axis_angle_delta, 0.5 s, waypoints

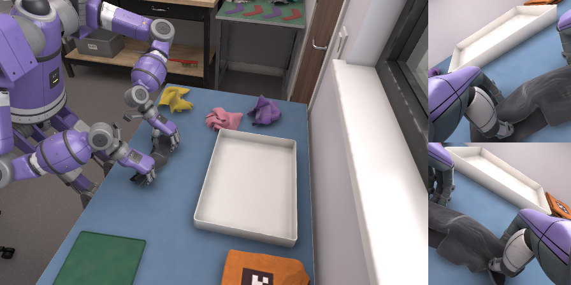R 448 -178 16, 2 8 -100, 100 -1 2, 12, tips 16 22 125, 17 50 125, 4 49 126, -13 48 122. L 460 -30 17, 2 -10 -99, -100 0 -2, 39, tips 16 -11 124, 21 -66 126, 3 -64 126, -13 -61 122. Base. Camera 790 -712 762, -15 71 -69, 97 24 3

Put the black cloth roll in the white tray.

right position: 0.3 0.0 1.1; gripper: 0.0; thumb: 0.0 1.6 -0.2; index: 0.3 -0.5 -0.2; middle: 0.1 -0.3 -0.1; ring: 0.0 0.0 0.0
left position: 0.0 0.0 1.1; rotation: 0.40 0.90 0.19 0.1; gripper: 2.4; thumb: -0.1 -1.4 -0.1; index: 0.0 0.7 -0.2; middle: 0.1 0.7 -0.2; ring: 0.0 0.3 -0.1
base: 0.0 -0.1 0.0
